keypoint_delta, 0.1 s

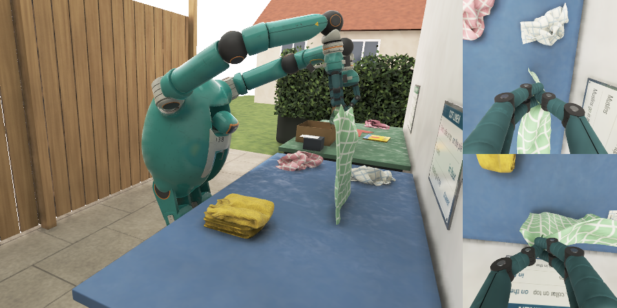R 335 82 990, 19 98 -8, 29 2 96, 0, tips 0 -3 144, 12 0 145, -12 3 147. L 477 127 1259, 20 98 -8, 87 -21 -45, 0, tips 0 0 144, 12 -2 146, -12 -4 147. Base. Camera 1290, 1 26 97, 100 -4 0

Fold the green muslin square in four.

R494510503498500496501500505t500519488i500486492m500482490 L494511503500500500500500500t500478485i500517490m500520489 B500500500
